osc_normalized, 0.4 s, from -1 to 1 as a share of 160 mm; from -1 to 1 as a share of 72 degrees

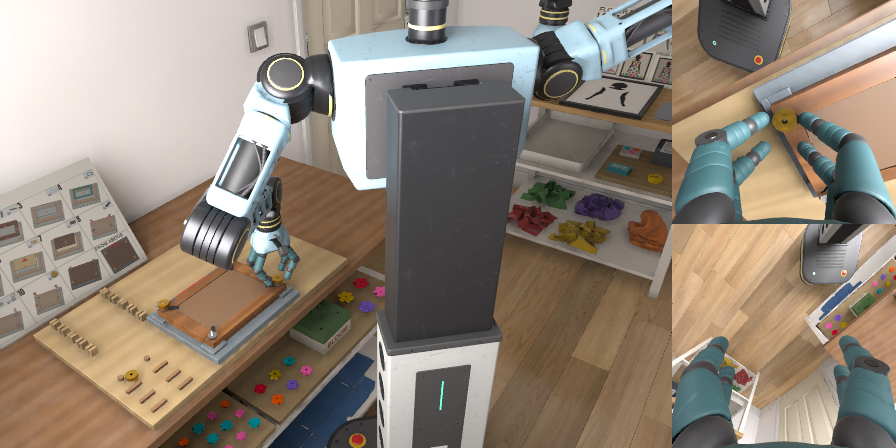R 341 -370 425, 0 0 -100, 0 100 0, 112, tips 19 -66 131, 19 66 131, -19 66 131, -19 -66 131. L 190 296 76, 0 -1 -100, -33 94 -1, 29, tips 19 23 131, 19 -23 131, -19 -23 131, -19 23 131. Base. Camera -881 272 904, 83 -10 -55, -14 -99 -4

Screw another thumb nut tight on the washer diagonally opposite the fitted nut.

[0.000, 0.000, 0.000, 0.000, 0.000, 0.000, -1.00, 0.000, 0.000, 0.000, 0.000, 0.000, 0.000, 0.000, 0.000, 0.000, 0.000, 0.000, 0.000, -0.078, 0.055, 0.001, 0.001, 0.001, 0.709, 0.70, 0.000, -0.020, 0.000, 0.000, 0.030, 0.000, 0.000, 0.031, 0.000, 0.000, -0.039, 0.000, 0.000, 0.000, 0.000]
